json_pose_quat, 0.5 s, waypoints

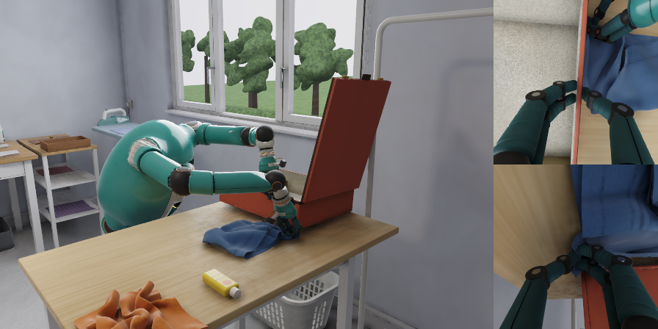R 681 -261 24, 21 35 -91, -85 53 1, 0, tips 0 -3 144, 12 11 145, -12 6 146. L 578 -148 122, 17 -18 -97, -49 -87 8, 0, tips 0 13 145, 12 -4 145, -12 -4 146. Base. Camera 909 -1606 624, -28 93 -25, 96 28 -1
{"right": {"position": [0.681, -0.261, 0.024], "rotation": [0.181, -0.472, 0.857, 0.103], "gripper": 0.000, "thumb": [0.000, -0.003, 0.144], "index": [0.012, 0.011, 0.145], "middle": [-0.012, 0.006, 0.146]}, "left": {"position": [0.578, -0.148, 0.122], "rotation": [0.068, 0.960, -0.249, 0.105], "gripper": 0.000, "thumb": [0.000, 0.013, 0.145], "index": [0.012, -0.004, 0.145], "middle": [-0.012, -0.004, 0.146]}, "base": [0.000, 0.000, 0.000]}

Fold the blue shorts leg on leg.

{"right": {"position": [0.681, -0.262, 0.021], "rotation": [0.178, -0.472, 0.858, 0.101], "thumb": [0.000, 0.020, 0.129], "index": [0.012, -0.006, 0.137], "middle": [-0.012, -0.017, 0.134]}, "left": {"position": [0.581, -0.142, 0.143], "rotation": [0.086, 0.960, -0.245, 0.103], "thumb": [0.000, -0.012, 0.130], "index": [0.012, 0.012, 0.136], "middle": [-0.012, 0.016, 0.135]}}
